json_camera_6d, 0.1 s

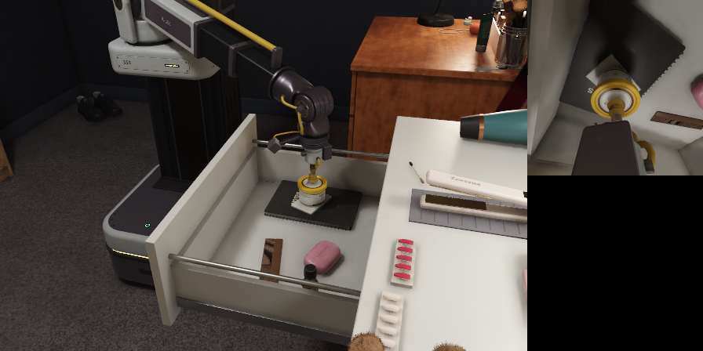R 117 11 1133, 4 85 52, 41 46 -79, 40. Camera 687, -4 -85 -53
{"arm": {"position": [0.117, 0.011, 1.133], "rotation": [0.913, -0.247, 0.326, 0.407, 0.461, -0.789], "gripper": 0.040}}

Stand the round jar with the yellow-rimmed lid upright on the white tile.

{"arm": {"position": [0.106, -0.022, 1.112], "rotation": [0.912, -0.257, 0.320, 0.404, 0.425, -0.810], "gripper": 0.040}}
